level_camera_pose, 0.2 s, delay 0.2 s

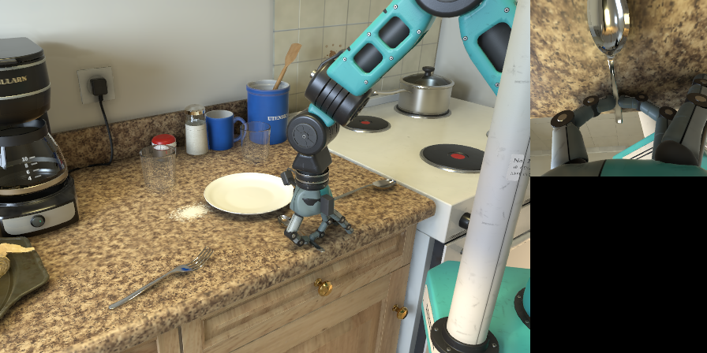R 86 484 741, 2 100 1, 83 -2 56, 2, tips 0 -11 106, 19 83 111, 0 6 107, -19 84 111. Camera 482, 0 42 91, 100 0 0
R521621435502600501583498556002t500500500i500500500m500500500r500500500

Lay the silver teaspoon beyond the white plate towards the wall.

R521614435501600500583499556000t500503499i500494505m500495499r500491507
